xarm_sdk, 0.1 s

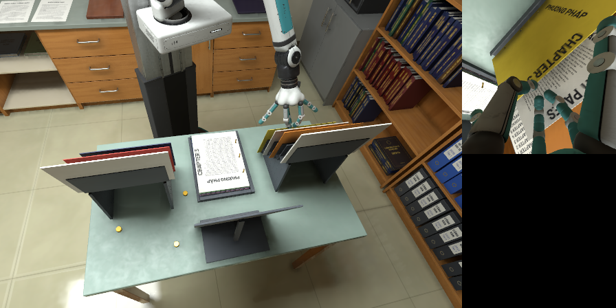R 603 211 249, 44 -1 -90, 80 -44 40, 18, tips 0 -17 147, 113 -37 129, 11 14 147, -10 14 147, -111 -36 131. Base. Camera 990 -401 978, -43 37 -82, 56 83 8
arm.set_servo_cartesian([603.1, 210.8, 248.9, 156.0, -10.7, 66.1])
arm.set_gripper_position(97)
arm.move_thumb(0.0, -17.0, 146.7)
arm.move_index(112.8, -36.7, 129.0)
arm.move_middle(10.6, 13.7, 146.6)
arm.move_ring(-9.8, 13.7, 146.5)
arm.move_little(-111.1, -36.3, 130.8)
base.move(0.0, 0.0, 0.0)

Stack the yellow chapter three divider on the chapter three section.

arm.set_servo_cartesian([600.3, 212.1, 230.4, 156.0, -10.7, 66.0])
arm.move_thumb(0.0, -16.5, 146.2)
arm.move_index(112.5, -36.4, 129.4)
arm.move_middle(10.5, 13.5, 146.6)
arm.move_ring(-9.9, 13.5, 146.5)
arm.move_little(-112.8, -37.0, 129.1)
base.move(0.1, -0.1, 0.0)
